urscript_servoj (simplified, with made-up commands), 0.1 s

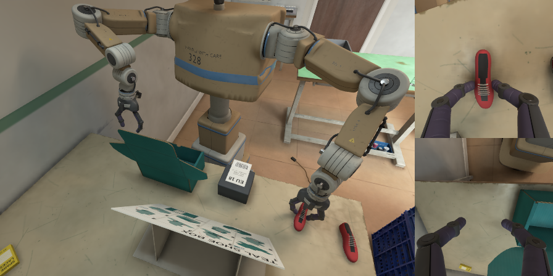R joints 106 27 -116 118 -73 -8 78, 380 -237 167, 20 -10 -97, -18 97 -14, 61, tips 0 -39 146, 0 38 147. L joints 85 68 -123 86 -51 0 18, 310 519 23, 0 0 -100, 2 100 0, 25, tips 0 20 146, 0 -21 146. Torso joints 570. Base. Camera 745 413 735, -59 -40 -70, -53 85 -3
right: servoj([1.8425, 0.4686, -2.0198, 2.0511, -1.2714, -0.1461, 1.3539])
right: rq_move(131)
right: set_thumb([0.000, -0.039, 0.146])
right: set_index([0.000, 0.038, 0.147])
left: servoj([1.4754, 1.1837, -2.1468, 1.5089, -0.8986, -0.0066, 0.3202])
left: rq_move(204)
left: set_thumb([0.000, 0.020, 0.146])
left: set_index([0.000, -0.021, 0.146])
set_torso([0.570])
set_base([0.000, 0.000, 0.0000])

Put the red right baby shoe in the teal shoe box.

right: set_index([0.000, 0.039, 0.147])
left: rq_move(236)
left: set_thumb([0.000, 0.010, 0.142])
left: set_index([0.000, -0.006, 0.141])
set_base([0.000, 0.000, -0.0001])
